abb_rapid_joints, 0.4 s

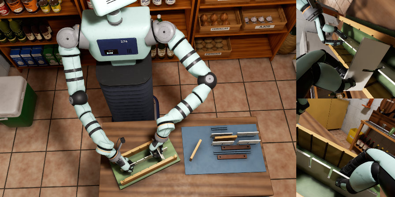R joints 49 6 -32 50 65 -55 24, 571 34 71, -16 39 -91, 92 40 0, 0, tips 13 30 104, 18 42 105, 4 44 104. L joints 56 51 -64 94 73 -61 -1, 534 178 139, 31 33 -89, -39 90 20, 0, tips 13 -32 104, 17 -44 106, 4 -45 105. Torso joints 398. Base. Camera 910 164 1487, -45 -2 -89, 4 100 -4
T_ROB_R: MoveAbsJ [48.7,6.2,-31.6,49.8,64.8,-54.9,23.5], vmax, fine, tool0;
T_ROB_R: g_MoveTo 0.4;
T_ROB_R: Set_thumb [12.6,30.0,103.9];
T_ROB_R: Set_index [17.9,42.4,105.4];
T_ROB_R: Set_middle [3.6,43.5,104.1];
T_ROB_L: MoveAbsJ [56.0,50.8,-63.9,94.4,72.8,-61.3,-1.4], vmax, fine, tool0;
T_ROB_L: g_MoveTo 0.0;
T_ROB_L: Set_thumb [13.0,-32.1,104.5];
T_ROB_L: Set_index [16.9,-43.8,105.9];
T_ROB_L: Set_middle [3.6,-45.5,104.9];
Set_torso [398.0];
Set_base [0.0,0.0,0.0];

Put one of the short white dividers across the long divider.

T_ROB_R: g_MoveTo 0.0;
T_ROB_R: Set_thumb [12.8,37.2,101.8];
T_ROB_R: Set_index [16.8,36.6,102.8];
T_ROB_R: Set_middle [3.6,42.0,103.4];
T_ROB_L: MoveAbsJ [55.2,50.6,-64.0,94.7,70.4,-60.8,-0.6], vmax, fine, tool0;
T_ROB_L: Set_thumb [14.9,-41.0,101.5];
T_ROB_L: Set_index [16.5,-35.6,102.9];
T_ROB_L: Set_middle [3.7,-42.7,104.1];
Set_base [0.0,0.1,0.0];
